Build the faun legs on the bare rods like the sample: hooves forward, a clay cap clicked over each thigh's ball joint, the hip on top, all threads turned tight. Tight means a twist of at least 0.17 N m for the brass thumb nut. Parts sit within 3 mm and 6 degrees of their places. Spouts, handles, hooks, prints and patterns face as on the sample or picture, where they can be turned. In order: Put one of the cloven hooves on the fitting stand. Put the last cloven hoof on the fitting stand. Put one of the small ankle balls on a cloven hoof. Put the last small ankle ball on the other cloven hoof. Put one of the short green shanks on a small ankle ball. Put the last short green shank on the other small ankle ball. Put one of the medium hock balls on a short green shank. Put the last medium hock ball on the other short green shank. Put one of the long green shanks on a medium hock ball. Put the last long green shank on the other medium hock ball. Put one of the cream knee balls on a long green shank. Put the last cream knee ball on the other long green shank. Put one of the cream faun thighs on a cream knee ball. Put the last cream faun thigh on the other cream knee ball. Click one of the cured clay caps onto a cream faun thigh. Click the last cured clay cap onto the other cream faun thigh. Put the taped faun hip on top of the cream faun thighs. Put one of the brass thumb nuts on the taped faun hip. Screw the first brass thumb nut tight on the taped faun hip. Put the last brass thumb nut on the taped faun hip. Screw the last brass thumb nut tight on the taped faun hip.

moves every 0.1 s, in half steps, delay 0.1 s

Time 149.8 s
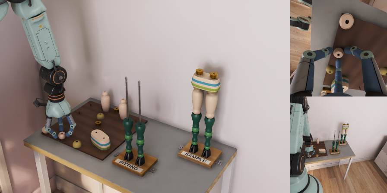C530 R418714553500600499574501567036t500474647i522513646m477513646e400568537

R500508500
hold
hold
Rt500505500i496498500m504498500
hold
Rt500505500i496498500m504498500
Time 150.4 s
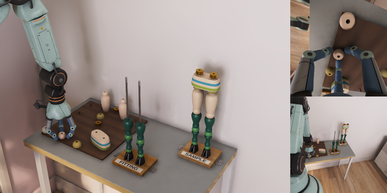C530 R418715553500600500574501567032t500476647i521512646m479512646e401568537

Rt500505500i496498500m504498500
Rt500503500i496498500m504498500
Rt500503498i496498498m504498498
Rt500507496i490494495m510494495
Rt500512494i485491491m515491491
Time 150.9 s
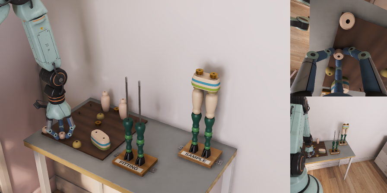C530 R418715553500600500574501567025t500480646i518511646m482511647e401568537

Rt500513494i485491491m516491491
Rt500512495i485491492
Rm515491492
hold
hold
R500488500
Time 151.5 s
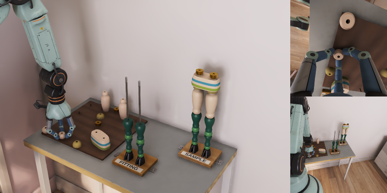C530 R418715553500600500574501567024t500480646i517510646m482510646e401568537

R502472498
R511450493
R523430487
R539418481500498500500
R550416475
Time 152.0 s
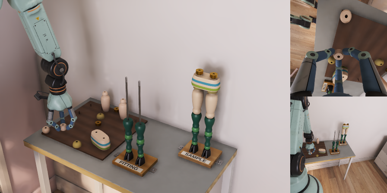C530 R423700550500600500573500568024t500480646i517510646m482510646e396557529

R556416472
R556416472
R556416472498498500500
R556418474
R558416472
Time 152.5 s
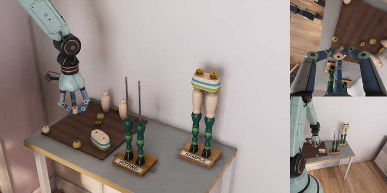C530 R438676543500600500573500569024t500480646i517510646m482510646e391546515

R556416472
R556416472500498500500
R556418474
R556418474
R556416472
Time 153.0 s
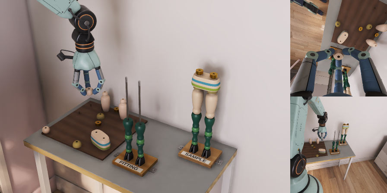C530 R454653535500600500572500569024t500480646i517510646m482510646e388541506

R556416472498498500500
R558418472
R564430468500498500500
R572444465
R579468461
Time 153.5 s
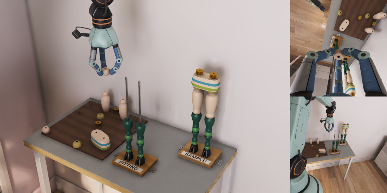C530 R471632526499600500571500571024t500480646i517510646m482510646e392542502

R575490463
R554502473i486492493m514490492
R531506484
R514504493
hold
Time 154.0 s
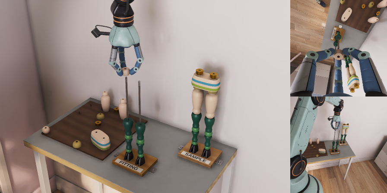C530 R484631520499600500571501571024t500480646i517510646m482510646e402548501

hold
hold
R498504500498498500500
R498510502
R500514502498500500500
R500516500
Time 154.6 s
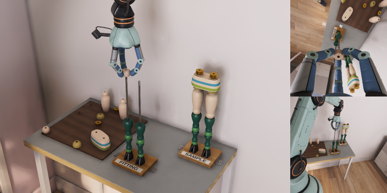C530 R483633520499600499570501571024t500480646i517510646m482510646e402548502

R500522500
R500530500498500500500
R500538502488500497500
R498540504476500492500
R498540506471500490500
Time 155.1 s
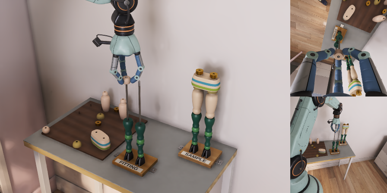C530 R483641520501600492570505571024t500480646i517510646m482510646e403550505

R500540504469500490500
R498542504467500490500
R498542504467500490500
R500544504471500490500t500513494i488492495m516492492
R500550502474500492500
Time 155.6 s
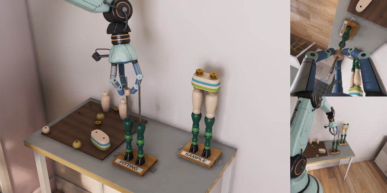C530 R483652520510592463571519567023t500480646i516510645m482509646e406556514

R500562500484500495500
R500576498t500510496i485491492m511492494
R500568494t500502500i488494494m506497497
R500552494t500499500i491495495m502499499
R500536494t500501500i490495495m503499499
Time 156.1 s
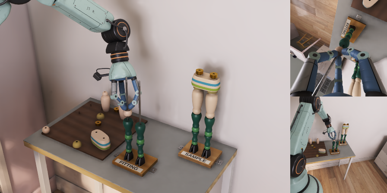C530 R483668521513588454572523565010t500488643i516509645m491505642e411564519

R500524494t500502499i489494494m504499498
R500514494t500503499i488493494m505498498
R499510492500500502500t500505497i487493493m506498498
hold
hold
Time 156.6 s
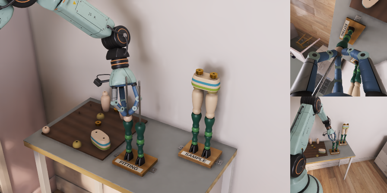C530 R483671521513588455572523566011t500487643i515509645m490504641e412565519

hold
hold
hold
hold
hold
hold
hold
hold
hold
Rt500504498
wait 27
R498508494t500503499i489494494m505499499
R498506496t500496501i496498498m498503502
R498504498t500489503i505503501m490508505
R498504500t500486504i508505502m487510506
Rt500490502i509505502m486511506
Ri505503501m490508504
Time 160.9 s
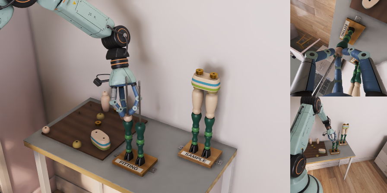C530 R483671521513588454572524565029t500476646i520512646m481510645e412565519

Rt500499500m497502501
Rm500499500
hold
R500490504
R497480512
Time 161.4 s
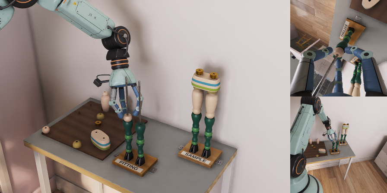C530 R483671521512588454572524565037t500474647i523514646m476513647e411565519

R488476535
R476484559500496502500
R454502561503488508500
R431522548507480512500
R419534537509474515500
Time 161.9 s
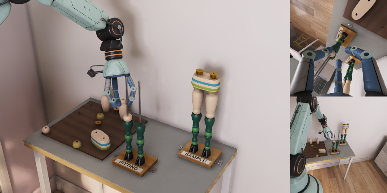C530 R473670534512590458565525572037t500474647i523514646m476513647e406562524

R418538533511472517500
R418538531511472517500
R418538529511472517500
R418540529511470515500
R420540529511470513500
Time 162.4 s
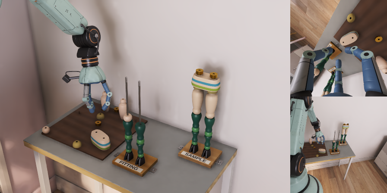C530 R450680543509595470538525589037t500474647i523514646m476513647e398557526

R418538531511470513500
R418538531513470513500
R420538529513470513500
R418538529511470511500
R418540529511470511500
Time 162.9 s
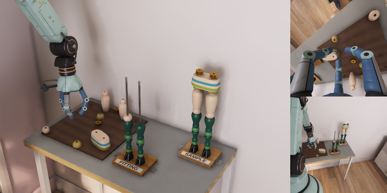C530 R428691552506598482508517598037t500474647i523514646m476513647e392556531

R418540529513470511500
R422540529513470509500
R422542529514470507500
R432544526514472507500
R444544522512474505500
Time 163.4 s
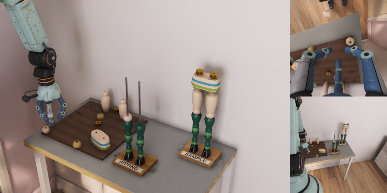C530 R406703560502600495479505598037t500474647i523514646m476513647e388559538

R461536515508482503500
R477522511506488502500
R490510503
hold
hold
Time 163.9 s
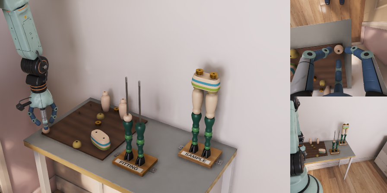C530 R400708563500600500469500595037t500474647i523514646m476513647e387562542

hold
R500508500
R500514500500502502500
R500522500
R500526500
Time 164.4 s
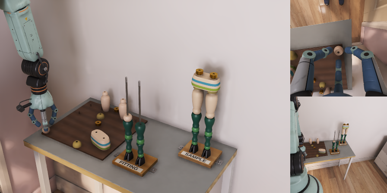C530 R400711563499600500470500595037t500474647i523514646m476513647e389565544

R500522500
R500514500
R500506500
R500502500
hold
